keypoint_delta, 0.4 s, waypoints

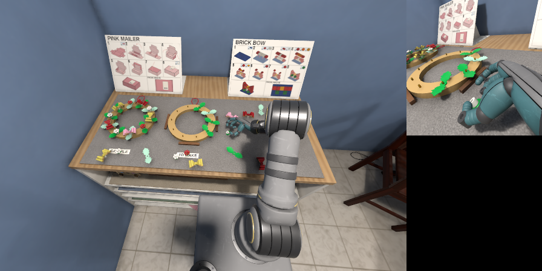R 118 608 466, -82 53 -23, -27 0 96, 22, tips 13 15 91, 14 63 91, 6 37 62. Base. Camera 1502, 0 81 58, 100 0 0

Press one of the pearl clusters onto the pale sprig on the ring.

R502530488493500515500500525t500500499i500500500m500500500 B500500500
